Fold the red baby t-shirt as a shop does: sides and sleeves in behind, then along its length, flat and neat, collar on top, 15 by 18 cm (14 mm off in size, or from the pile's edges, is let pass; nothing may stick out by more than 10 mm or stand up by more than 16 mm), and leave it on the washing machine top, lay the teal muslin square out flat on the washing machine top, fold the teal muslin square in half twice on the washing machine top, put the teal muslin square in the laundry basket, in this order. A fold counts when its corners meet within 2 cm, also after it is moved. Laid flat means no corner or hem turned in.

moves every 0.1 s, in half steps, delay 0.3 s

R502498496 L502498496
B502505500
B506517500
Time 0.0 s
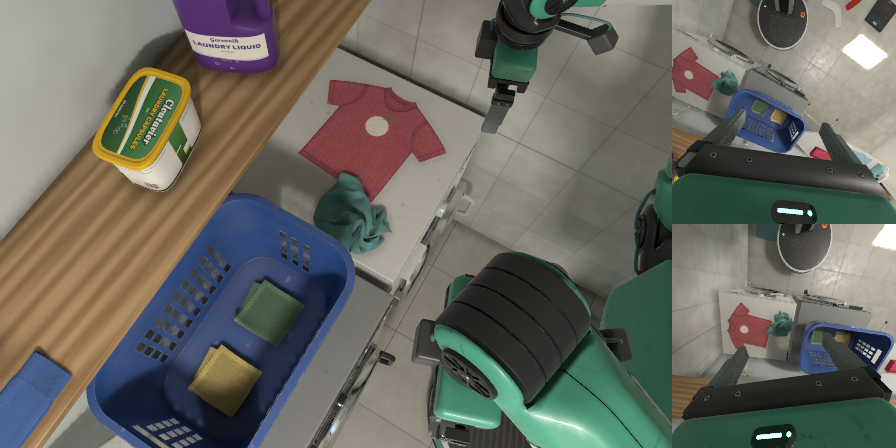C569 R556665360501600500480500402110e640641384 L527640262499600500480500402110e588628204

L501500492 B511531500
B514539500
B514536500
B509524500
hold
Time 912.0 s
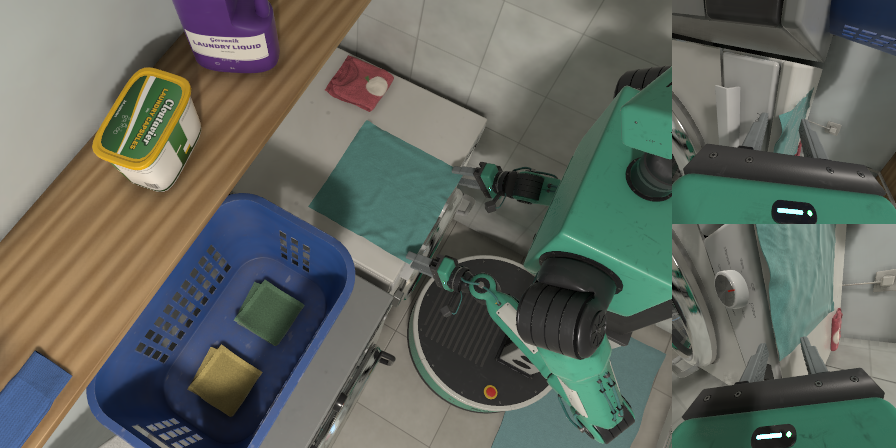C569 R582852422427553544453415524048e707800367 L546852358420537547468407519047e638805257

R492504505 L490500503
L494500501
hold
hold
R500496502500500502494 L500496500500500500496
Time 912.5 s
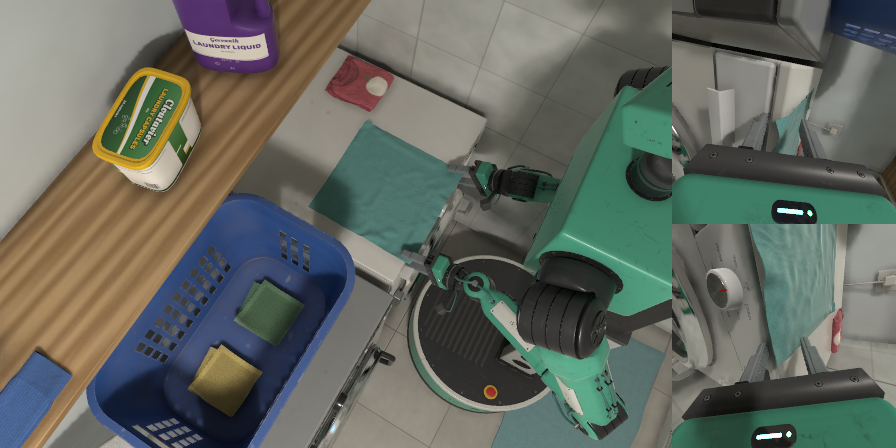C569 R580852423427553544453415524048e705802369 L544853359420537547468407519047e636806258

R502492500500500502483 L500492498500500500484
R502486500 L502488496
R504484498502498500482 L502486496500500500483
R506486497 L504490496
R502480498502500502485 L502488498502500500486
R504490498 L504496496
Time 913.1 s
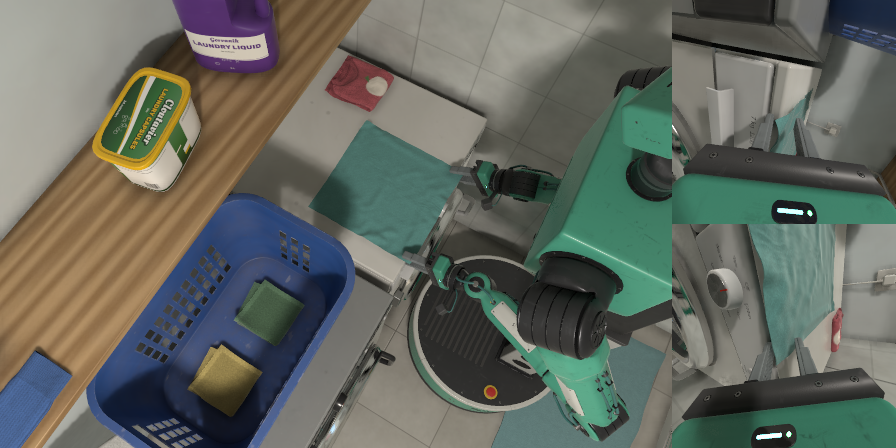C569 R581852423427553543453415525023e707801369 L544851358420538547468407519021e637805257

R502494498
hold
hold
hold
hold
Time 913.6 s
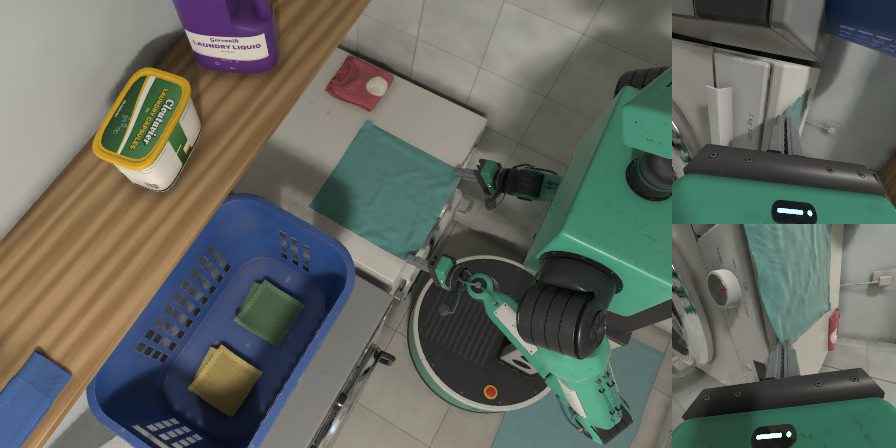C569 R582849422427553544453415524002e708800368 L545850357420537547468407519002e637805256

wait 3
R496492504498500498500 L494490501496500498500
R489484507497500494500 L490482505495500494500e492506503
R485478511495500490500 L485476509493500489500e480512500
R483476511495500490500 L485476511491500487500e464518495
R483474511495500490500 L483472511491500487500
R481472510493500489500 L481472510491500487500
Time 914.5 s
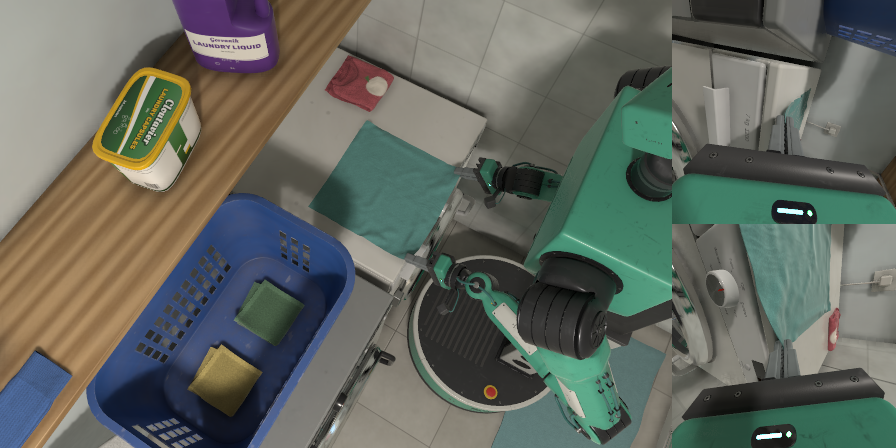C569 R581847423428555543451417525002e707802373 L544848358422541546465409521002e635806256

R479470512493500487500e474528548 L481470512489500485500
R479470514493498485500e468530548 L479470512489500483500
R478470518493500485500e459530539 L479470514489500483500
R477468516491500485500e451530532 L477468514489500483500
R475466516493500487500e445532532 L475464514489500483500
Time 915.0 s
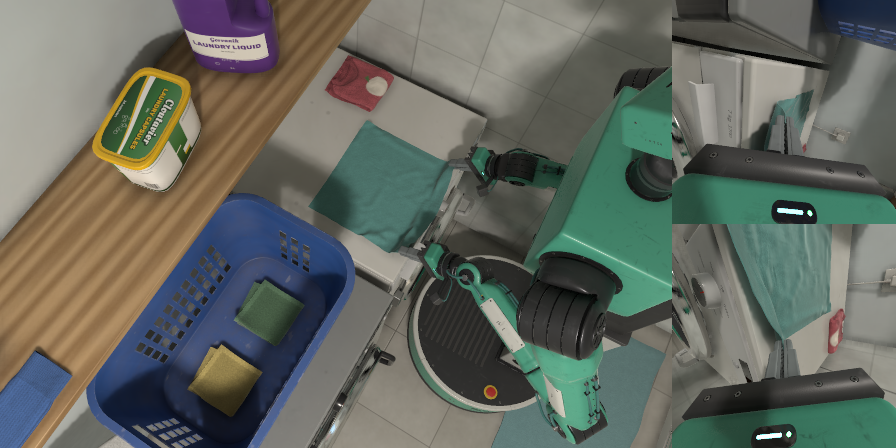C569 R576840426435565539442424529002e701809383 L539840361428555542453416529002e623812257

R475464516493500487500 L475464514489500483500
R474462518493500487500 L473464516489500483500
R472462518493498487500 L472462518489500483500
R472462520493498487500 L472462518487502483500
R470462520493500487500 L470462518487502483500
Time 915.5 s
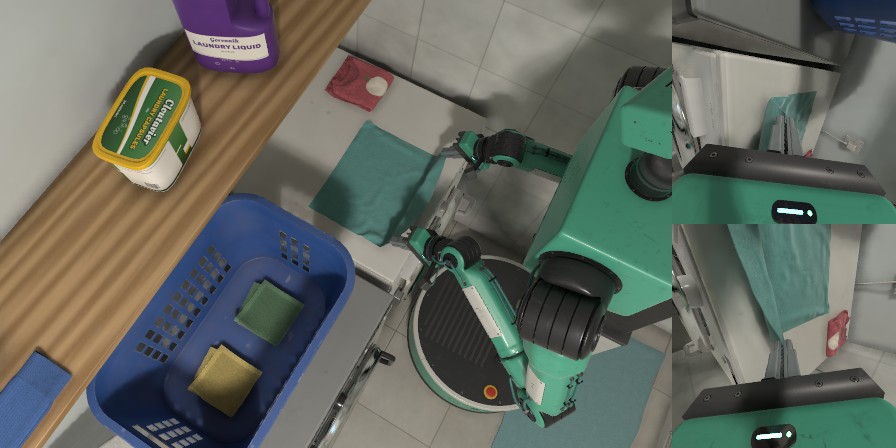C569 R570831430443575534433434534002e686817391 L533832365438569537441428537002e610819268

R470464520493500487500 L468464517487500483500
R468466519493500487500 L468468519490500481500
R466468521495500488500 L466470521489500483500
R464472523495500488500e416504541 L464472521491500487500e448498574
R462476525495498488500 L462474523493500489500e450494568
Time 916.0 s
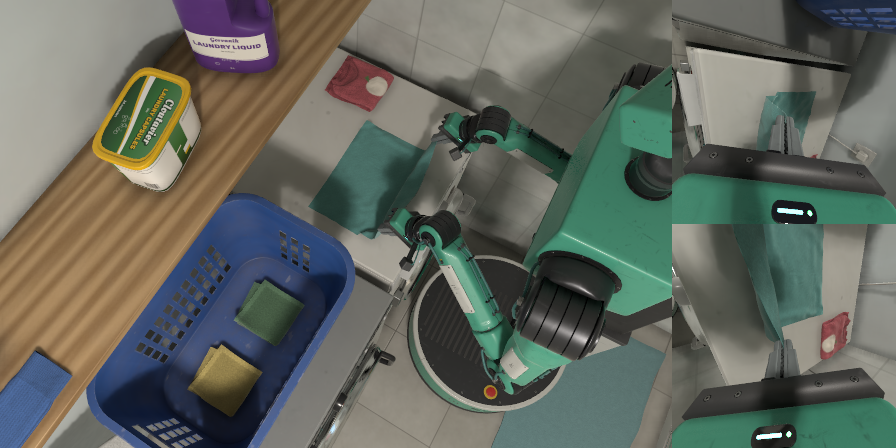C569 R562822435451583528426444537002e665822399 L525822370450582529432442545002e595823288

R462480527493498489500 L462480525493502489500e449492562
R462490523493498489500 L460492523493502489500
R464502523493500487500 L462504521493500487500
R466514523493500487500 L462516521493500487500
R466524523493500487500 L464524521491502487500
